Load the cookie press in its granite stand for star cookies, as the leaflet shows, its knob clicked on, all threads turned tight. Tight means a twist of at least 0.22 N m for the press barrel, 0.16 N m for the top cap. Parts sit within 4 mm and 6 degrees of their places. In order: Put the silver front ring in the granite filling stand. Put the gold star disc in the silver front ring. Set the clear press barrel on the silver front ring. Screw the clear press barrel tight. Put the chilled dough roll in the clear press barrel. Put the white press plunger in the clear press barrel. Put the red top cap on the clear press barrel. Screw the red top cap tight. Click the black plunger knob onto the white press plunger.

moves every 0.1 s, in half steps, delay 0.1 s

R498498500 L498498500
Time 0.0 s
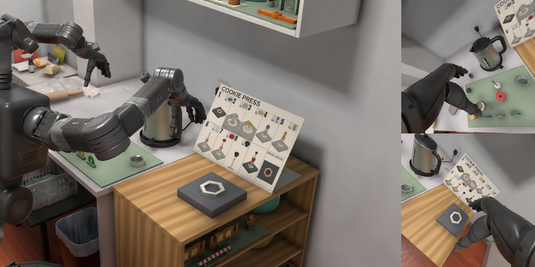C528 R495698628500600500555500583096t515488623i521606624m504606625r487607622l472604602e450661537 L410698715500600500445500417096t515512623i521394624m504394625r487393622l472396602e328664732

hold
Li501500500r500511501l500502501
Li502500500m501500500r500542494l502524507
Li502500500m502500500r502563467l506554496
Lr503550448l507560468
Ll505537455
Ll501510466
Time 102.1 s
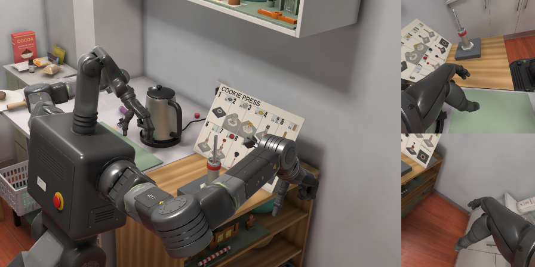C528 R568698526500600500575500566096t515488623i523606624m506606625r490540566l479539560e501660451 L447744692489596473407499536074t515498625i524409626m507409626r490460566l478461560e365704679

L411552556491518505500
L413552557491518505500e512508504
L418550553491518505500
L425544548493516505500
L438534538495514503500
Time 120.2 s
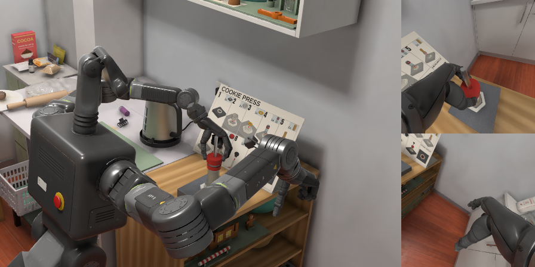C528 R569698526500600500575500566096t515488623i523606624m506606625r490540566l479539560e501660451 L522736646496592461400499508047t516484624i524422625m506422625r490458556l478458551e423693681

L503500494498594500500
L501500494498574500500
L499500496500544500500
L496498497
Lt500470493i498515498r500499499
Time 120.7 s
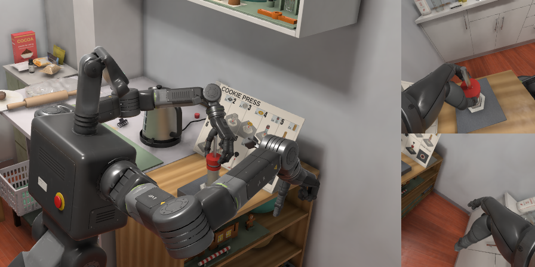C528 R569698526499600500575501566096t515488623i523606624m506606625r490540566l479539560e501660451 L523737646473591470426500567047t516484625i524422625m506422625r490458556l478458551e443700670

hold
hold
Lt500482497i499509499m501508499
Lt500497500i500502500m500502500
Lt500501500i500499500m500499500
Lt501501500i500498500m500499500
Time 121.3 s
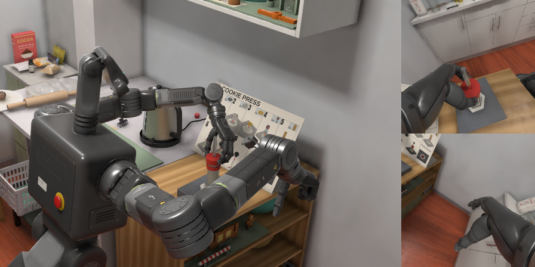C528 R569698526499600500575500566096t515488623i523606624m506606625r490540566l479539560e501660451 L523737646472592471427499568049t516486625i524421626m506421625r490457556l478458551e444699669

Lt501501500i500498500m500498500
L496500501500496498500t500502500i500498500m500498500
L496498501500480498500t500508500i500493500m500492500r500501502l500501502
L495498503500458500500t499508500i500495500r500501504l500502505
L494498503500430500500t499505500m500497500r500502507l500501504
L491498505500408500500t499500500l501501506e399482557
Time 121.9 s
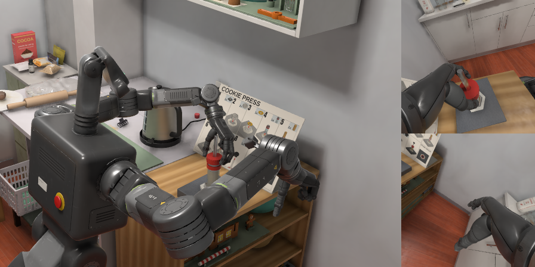C528 R569698526499600500575501566096t515488623i523606624m506606625r490540566l479539560e501660451 L523737646476592468419499558064t516493625i524414626m506413625r490458558l478460553e439701673

L490496503500404498500r500500504e404462549
L492496501500412498500r500500502l501501504e429452533
L494496497498420498500r500500502
L494498497498424500500l500500501e470452510
L492498497498426500500r500500502
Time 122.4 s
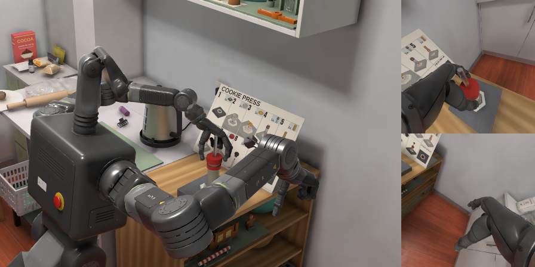C528 R568698526500600500575500566096t515488623i523606624m506606625r490540566l479539560e501661451 L522737646504592461401499489064t515493625i524414626m506414625r490459564l479461559e420693682

L492498499500426500500r500501501
L494498499500420500500
L496496497500412500500e545490484
L497496495500402500500
L497496495502392500500e595492459
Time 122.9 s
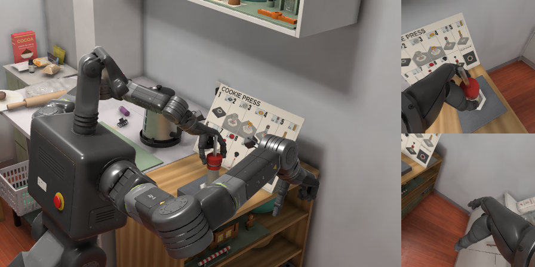C528 R568698526500600500575500566096t515488623i523606624m506606625r490540566l479539560e501660451 L522737646529592473433499426064t515493625i524414626m506414625r490460566l479461560e425687680

L497498495502384500500
L499498494502382500500e621502428
L497498494500390500500
L497498494502412500500
L497498495500442502500
